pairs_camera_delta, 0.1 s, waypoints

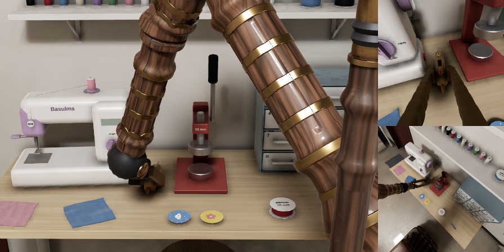R -117 165 1517, 10 26 96, 99 3 -11, 33. Camera 771, -1 -92 -39

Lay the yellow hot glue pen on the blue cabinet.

position x=-5 y=-22 z=-52 rotation rx=+0.2 ry=-0.6 rz=+0.4 grip=-9
